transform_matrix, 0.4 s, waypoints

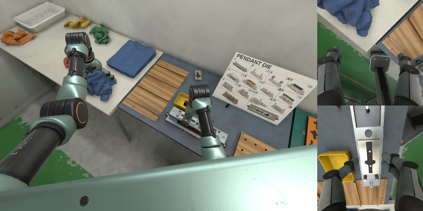R 425 -218 103, -1 0 -100, -77 64 1, 53, tips 0 -35 145, 12 35 146, -12 35 146. L 657 238 218, 0 0 -100, 0 -100 0, 126, tips 0 75 145, 12 -74 147, -12 -74 147. Base. Camera 121 -9 807, 50 -7 -87, -14 -99 0
right matrix: -0.636 -0.772 -0.008 0.425 -0.772 0.636 0.004 -0.218 0.002 0.009 -1.000 0.103; gripper: 0.053; thumb: 0.000 -0.035 0.145; index: 0.012 0.035 0.146; middle: -0.012 0.035 0.146
left matrix: 1.000 0.000 -0.002 0.657 0.000 -1.000 0.001 0.238 -0.002 -0.001 -1.000 0.218; gripper: 0.126; thumb: 0.000 0.075 0.145; index: 0.012 -0.074 0.147; middle: -0.012 -0.074 0.147
base: 0.000 0.000 0.000

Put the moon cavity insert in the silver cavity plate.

right matrix: -0.636 -0.772 -0.008 0.425 -0.772 0.636 0.005 -0.218 0.002 0.009 -1.000 0.119; gripper: 0.054
left matrix: 1.000 0.000 -0.002 0.657 0.000 -1.000 0.001 0.237 -0.002 -0.001 -1.000 0.218
